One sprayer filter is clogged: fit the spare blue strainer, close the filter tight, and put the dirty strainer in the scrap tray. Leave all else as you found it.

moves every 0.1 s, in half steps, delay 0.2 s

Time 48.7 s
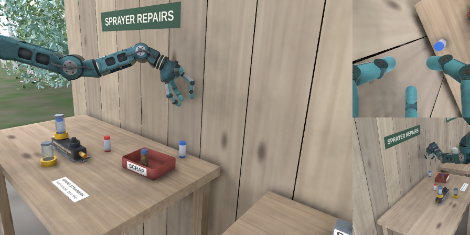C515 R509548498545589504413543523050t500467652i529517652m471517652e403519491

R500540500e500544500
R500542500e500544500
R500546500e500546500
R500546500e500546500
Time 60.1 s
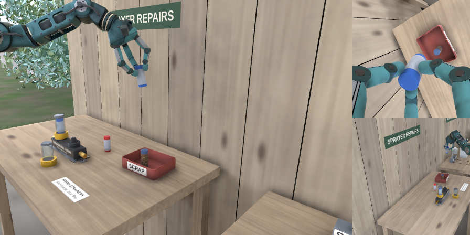C515 R466515459544590506411542519023t500481651i517510652m482510651e364496449

R411540539499488506500i485497493m515495493
R412544537499488508500t500505498i485497493m515495493
R413546539497488508500i485497494m514495494
R415548541497486508500i486497494m514495494
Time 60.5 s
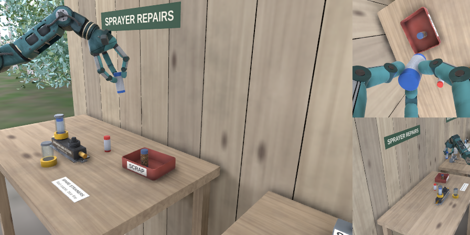C515 R446524468539592508408538511023t500481651i517510652m482510651e352511452

R417550541499486508500i486497494m514495494
R419552540499486508500i485497494m515495493
R419554538499486508500i485497494m515495493
R420556536499488508500i485497494m515495493
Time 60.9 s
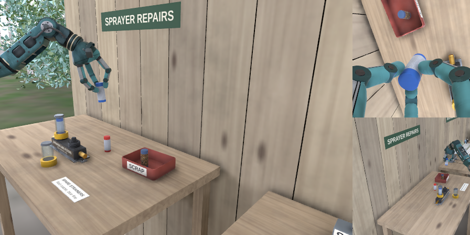C515 R427534477533594510406533500023t500481651i517510652m482510651e338521453

R422560536499488508500i485497493m515495493
R424562535499488506500i485497493m515495493
R428566535501488506500i485497493m514495493
R432572532501488506500i485497494m514495494
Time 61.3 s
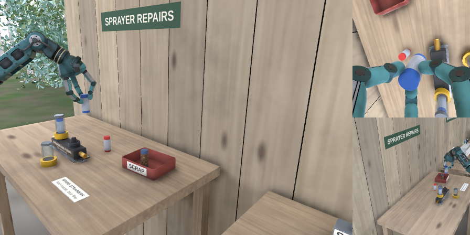C515 R410548485528595512405529491023t500481651i517510652m482510651e324529452

R441576527501490504500i485497494m514495494
R453576521501492504500i485497494m514495494
R472566514i485497493m515495493
R489550506500498502500i485497493m515495493
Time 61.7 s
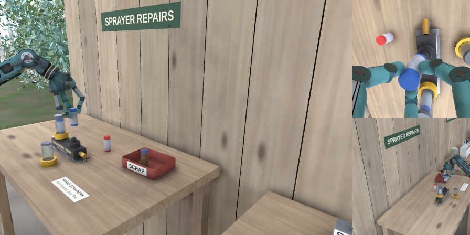C515 R396564491523596514405525484023t500481651i517510652m482510651e312533449

R498528502i485497493m515495493
R500508500i485497494m514495494
Ri485498494m514495494
Ri485498494m514495494
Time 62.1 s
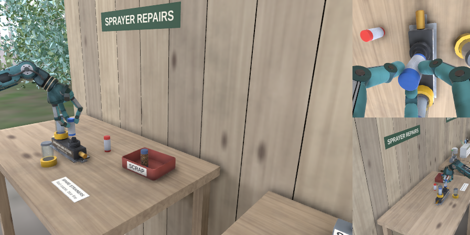C515 R395571492522596514405525483023t500481651i517510652m482510651e310534448

Ri485498493m515495493
Ri485498493m515495493
R502504502t500504498i485498493m515495493
R505510503i485498494m514495494
R505514503500500498500i485498494m514495493
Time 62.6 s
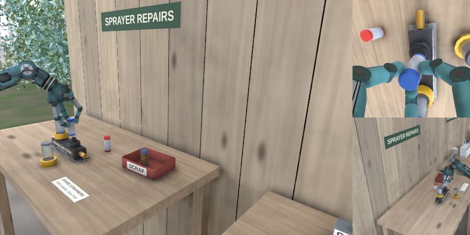C515 R395571492522596514405525483023t500481651i517510651m482510651e310534448

R502516502i485498494m515495493
R500516500i485498494m515495493
R500516500i485498494m514495494
R500514500i485498494m514495494
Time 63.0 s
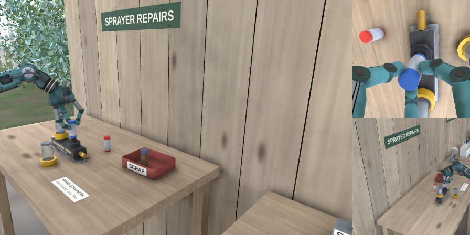C515 R396574493523596514405525483023t500480651i517510651m483510651e310534448

R500512500i485498494m514495494
R500508500i485498494m515495493
Ri485498494m515495493
Ri485498494m514495493
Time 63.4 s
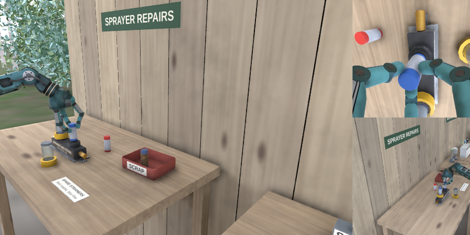C515 R396577493523596514405525483023t500480651i517510651m483510651e310534448

Ri485498494m514495494
Ri485498494m514495494
Rt500502499i492499497m507498497
Rt500501500i499500500m501500500
Rt500499500i501500500m499500500
Rt500498500i501501500m499501500
Rt500497500i502501500m499501500
Rt500497500i502501500m498501500
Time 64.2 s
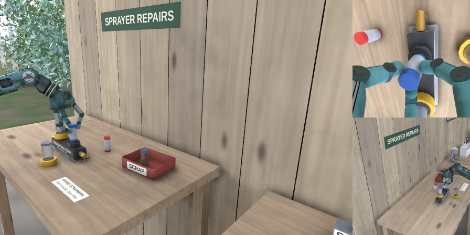C515 R396577493523596514405526483027t500479651i519511652m481511652e309534448

R500486500t500491501i508505500m492504500
R500460500t500487501i512507500m488507500
R498444500m490506501
R495442497500500502500t500493501m493504501
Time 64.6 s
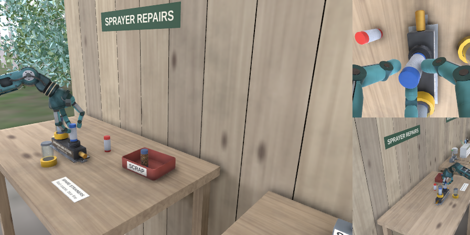C515 R396573493523596514405526483043t500470652i525515652m475515652e310534448

R485458484497506507500t500497500
R468482464496512513500
R457506454494518517500
R454522450493522519500
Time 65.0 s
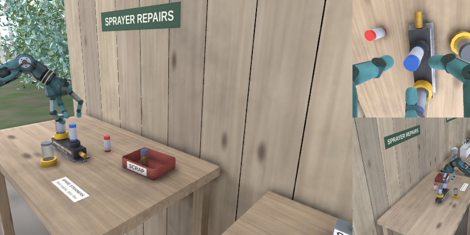C515 R392565489519597512403521487057t500463652i532518652m468518653e310534448

R455536452491522520500
R457546454491522520500
R464552463490520518500
R476550475492516513500
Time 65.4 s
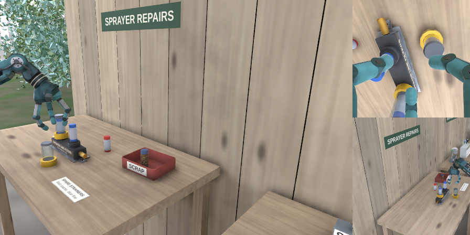C515 R381572478506600504400506503057t500463652i532518652m468519653e306535445

R486538486495510507500
R495518493
hold
hold
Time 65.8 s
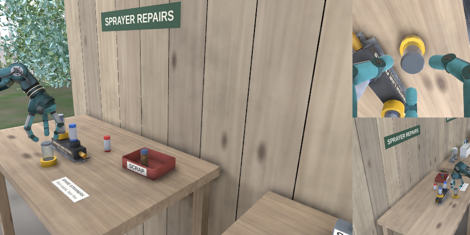C515 R378580474500600500401500511057t500463652i532518652m468519653e304535444

hold
hold
R500528502t500501500i499500500m501499500
R500556502t500503500i496498500m505497499
R500564500t500501500i499500500m501499500
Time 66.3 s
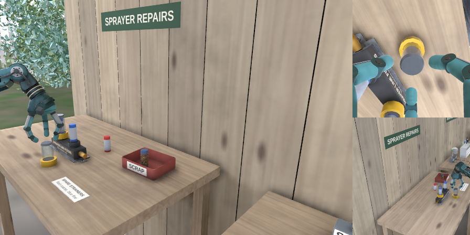C515 R378582474501600500401501511057t500463652i532518652m468518653e304535444

R500552500t500503500i497498500m504498499
R500530500t500499500i501501500m498501500
hold
hold
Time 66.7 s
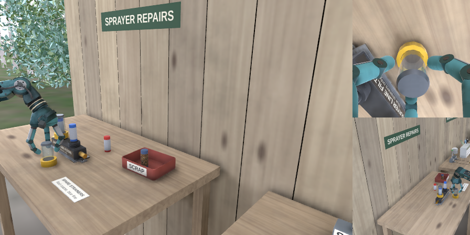C515 R378593474500600500401500511051t500466652i529517652m471517652e303536443

hold
Rt500502500i498499500m502499500
Rt500508500i493496500m507496500
Rt500511500i491495500m510494500
Rt500503500i499499500m501499500
Rt500507498i491495497m509495497
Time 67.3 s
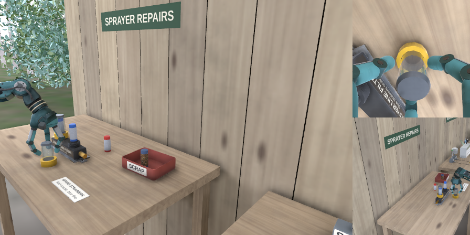C515 R378593474501600500401501511046t500469652i527516652m473516652e303536443

Rt500515493i480488490m520489490
Rt500525488i469482481m531482481
Rt500525488i469482481m530483481
R500498500m529483482
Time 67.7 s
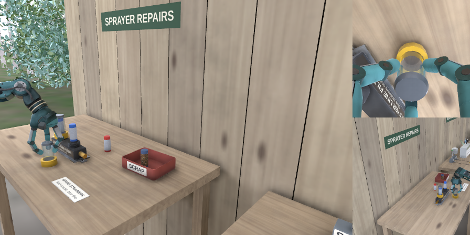C515 R378593474501600500401501511035t500474651i523513651m478513651e303536443

R500482500
R500460500
R500436500
R500414500500498500500
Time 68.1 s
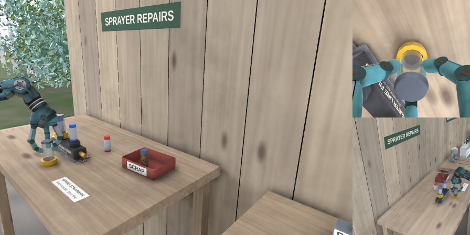C515 R378589474501600500401501511034t500475651i522513651m479512651e303536443

R503402504500494502500
R507398509500490502500
R515398516498488500500
R522400523498488500500
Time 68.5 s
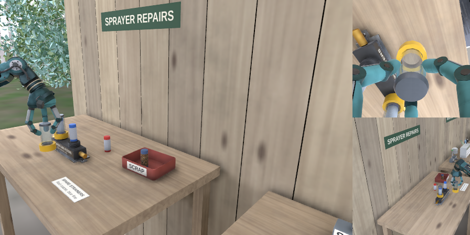C515 R379568475500600501400500506034t500475651i522513651m479512651e307535446

R534408537500488502500
R544424550500488502500
R555454561500488500500
R558486564500490500500
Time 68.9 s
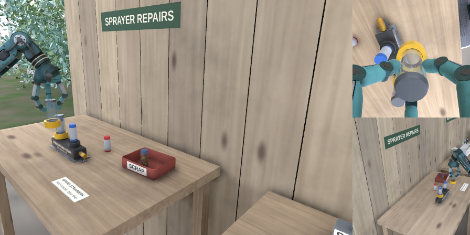C515 R385549483500600500400500497034t500475651i522513651m479512651e322529455

R544514548500494500500
R526530528502496500500
R510522513
R502508502
